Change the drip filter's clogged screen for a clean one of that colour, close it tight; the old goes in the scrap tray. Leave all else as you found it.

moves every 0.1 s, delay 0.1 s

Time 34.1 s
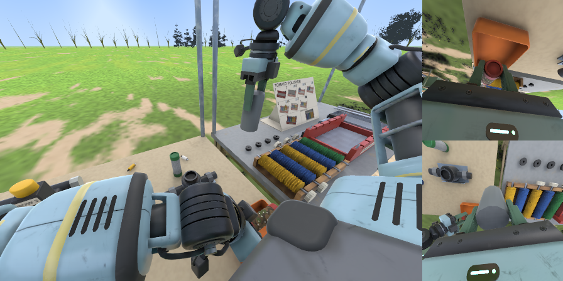C534 R531542356500600500564500577057e597517328 L526596294549582530449500586034e428540251

hold
L500509501
L500518501
L501524500e503510502
L500525500
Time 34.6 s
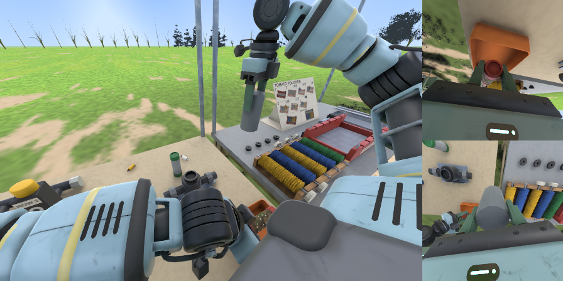C534 R531542356500600500564500577057e597517328 L526603295549582529448500586034e429543251

L500521500
L500515500
L500511500
L500508500500500500513
L500504500
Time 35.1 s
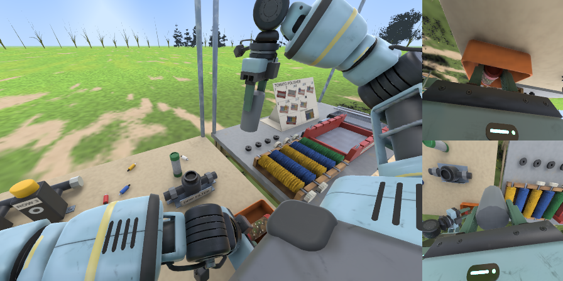C534 R531542356500600500564500577057e597517328 L526611295549582529448500586034e429548252

hold
hold
hold
hold
L500493500
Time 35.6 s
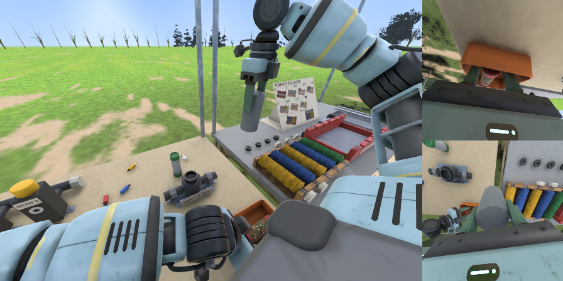C534 R531542356500600500564500577057e597517328 L526612295549582529448500586047e429548252

L500485500
L500475500
L498466499500498499532
L485461493496492497500
L471459487492486494500
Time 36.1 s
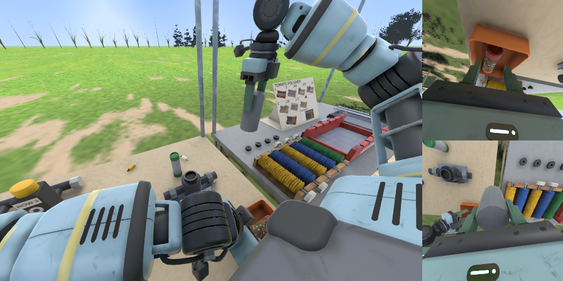C534 R531542356500600500564500577057e597517328 L523596293549582530444503583064e425540249

L461462484490481491500
L457466482488479490500e457486468
L453472480486476489500e455490462
L450478478484474487500e454497455
L447487476483472486500e454504448
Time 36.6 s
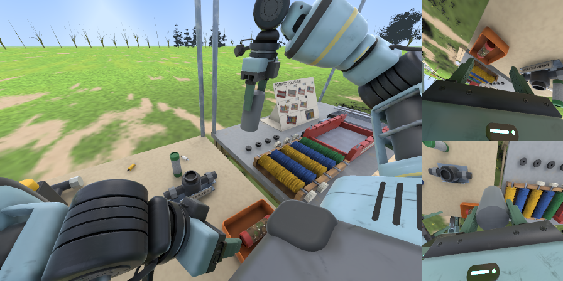C534 R531542356500600500564500577057e597517328 L502580284552579533421529554079e407534235

L445494476482471485500e458510443
L446499477481471485500e462513439
L445500477480470484500e469512435
L446501476480471484500e475512432
L446500476481472484500e483510431
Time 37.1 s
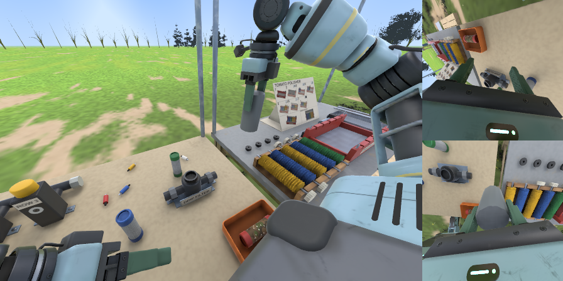C534 R531542356500600500564500577057e597517328 L473577270555575537422562492079e386539202

L445500476480472484500
L445501477480472483500
L445501477480472483500
L445500477480473483500
L446500477480474483500
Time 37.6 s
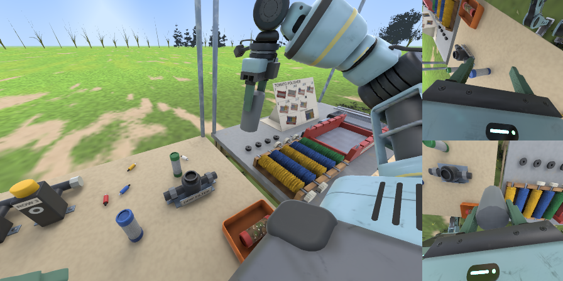C534 R531542356500600500564500577057e597517328 L443577255558570542466567435079e383545164

L446501477480474483500e511500457
L445500476479474482500
L446500477479475482500
L445500477479475482500
L446500477480476482500
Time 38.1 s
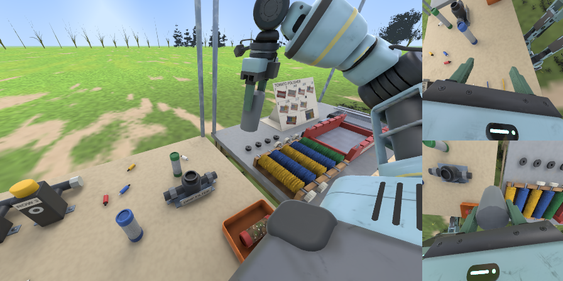C534 R531542356500600500564500577057e597517328 L410576240561565546531534411079e390547140

L446502476481478483500
L447505477484482486500
L449509479489487490500
L455512481494493495500
L467511486497497498500
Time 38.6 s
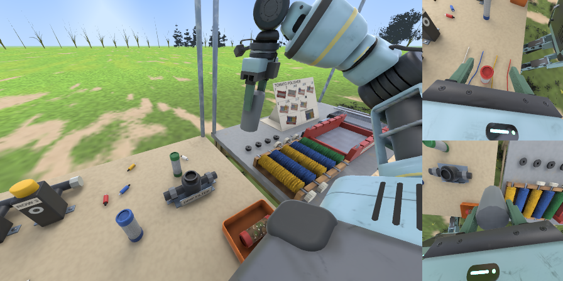C534 R531542356500600500564500577057e597517328 L385579228562561549561502421079e392548136

L480508492
L489505496
L494502498
L497501499
hold
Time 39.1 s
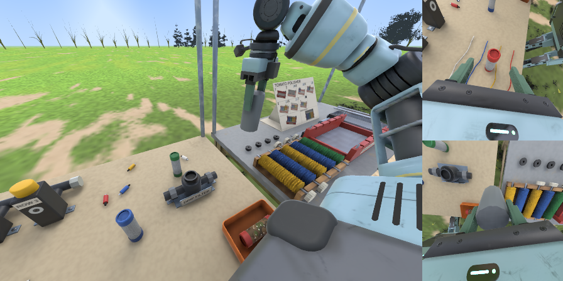C534 R531542356500600500564500577057e597517328 L376582224562561549562500422079e391548138

hold
hold
L506504504500500500484
L512509507e500498498
L517514509
L518515511500500500493
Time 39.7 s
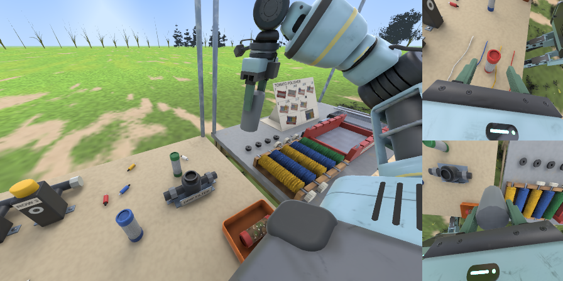C534 R531542356500600500564500577057e597517328 L379585226562561549562500422063e391548138

L517515511
L514513510
L511511508
L510510507
hold
